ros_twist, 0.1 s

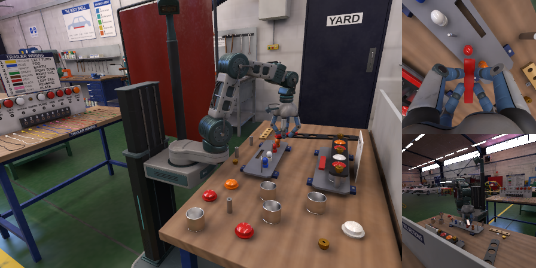R 451 303 106, 1 0 -100, -3 100 0, 29, tips 0 -24 156, 25 0 157, 0 24 157, -25 0 156. Base. Camera 642 -802 524, -48 80 -35, 87 49 -7

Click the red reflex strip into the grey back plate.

twist: {linear: {x: -0.140, y: -0.147, z: 0.090}, angular: {x: -0.03, y: -0.01, z: 0.70}}
gripper: {position: 0.014}
thumb: {thumb_x: 0.000, thumb_y: 0.000, thumb_z: 0.000}
index: {index_x: 0.000, index_y: 0.000, index_z: 0.000}
middle: {middle_x: 0.000, middle_y: 0.000, middle_z: 0.000}
ring: {ring_x: 0.000, ring_y: 0.000, ring_z: 0.000}
cmd_vel: {linear: {x: 0.000, y: 0.000}, angular: {z: 0.00}}
